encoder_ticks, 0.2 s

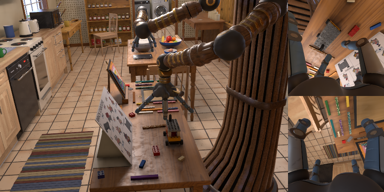R joints 29 66 79 96 -67 -102 -130, 259 -852 1074, 0 0 -100, 98 18 0, 195, tips 0 -110 179, 109 0 179, 0 109 179, -109 0 179. L joints 30 80 -115 112 70 -71 -28, 545 39 935, 1 -1 -100, 42 91 0, 54, tips 0 37 179, 141 0 162, 0 -36 178, -146 0 158. Torso joints 482. Base. Camera 1150 1199 1598, -36 -85 -39, -91 41 -4
2377,2801,2945,3135,1291,884,573,195,0,-110,179,109,0,179,0,109,179,-109,0,179,2390,2959,741,3318,2840,1243,1734,54,0,37,179,141,0,162,0,-36,178,-146,0,158,482,0,0,2048

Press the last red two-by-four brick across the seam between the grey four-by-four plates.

2378,2801,2945,3134,1292,885,574,195,0,-110,179,109,0,179,0,109,179,-109,0,179,2427,2957,735,3281,2830,1273,1696,77,0,48,179,145,0,158,0,-48,178,-146,0,158,483,0,0,2048
